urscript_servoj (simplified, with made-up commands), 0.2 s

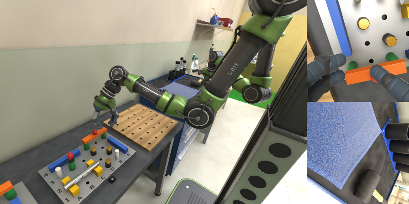R joints 30 -20 137 0 -108 0, 382 -395 1094, 65 -37 -67, 58 -34 74, 126, tips 0 -75 146, 12 74 147, -12 74 147. L joints 12 8 97 -34 -83 -123, 528 375 1008, 0 0 -100, 33 94 0, 30, tips 0 24 145, 12 -23 147, -12 -23 147. Torso joints 802. Base. Camera 80 728 1439, 45 -76 -47, -82 -56 11
right: servoj([0.5319, -0.3575, 2.3828, 0.0060, -1.8838, -0.0083])
right: rq_move(0)
right: set_thumb([0.000, -0.075, 0.146])
right: set_index([0.012, 0.074, 0.147])
right: set_middle([-0.012, 0.074, 0.147])
left: servoj([0.2038, 0.1445, 1.6927, -0.5870, -1.4531, -2.1542])
left: rq_move(195)
left: set_thumb([0.000, 0.024, 0.145])
left: set_index([0.012, -0.023, 0.147])
left: set_middle([-0.012, -0.023, 0.147])
set_torso([0.802])
set_base([0.000, 0.000, 0.0000])

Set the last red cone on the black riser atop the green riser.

right: servoj([0.5325, -0.3571, 2.3823, 0.0067, -1.8837, -0.0093])
left: servoj([0.0179, 0.0902, 1.7582, -0.5968, -1.4786, -2.1379])
set_base([0.000, 0.000, -0.0001])
